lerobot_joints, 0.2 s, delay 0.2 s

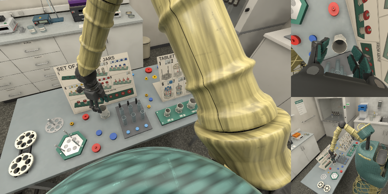R joints 133 -7 30 112 -38 -29 8, 613 70 995, -1 0 -100, 80 -61 0, 68. Torso joints 760. Base. Head -20 51. Camera 122 -26 1602, 59 -21 -78, -34 -94 0
{"j1.pos": 132.7, "j2.pos": -6.7, "j3.pos": 30.2, "j4.pos": 111.7, "j5.pos": -38.3, "j6.pos": -29.0, "j7.pos": 7.9, "grip.pos": 60, "t1.pos": 759.6, "forward.pos": 0.0, "left.pos": 0.0, "turn_left.pos": 0.0, "pan.pos": -19.6, "tilt.pos": 51.3}

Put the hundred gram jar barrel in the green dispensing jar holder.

{"j1.pos": 132.6, "j2.pos": -6.7, "j3.pos": 30.0, "j4.pos": 111.8, "j5.pos": -38.4, "j6.pos": -28.8, "j7.pos": 7.9, "grip.pos": 60, "t1.pos": 759.5, "forward.pos": 0.0, "left.pos": 0.0, "turn_left.pos": 0.0, "pan.pos": -19.6, "tilt.pos": 51.3}
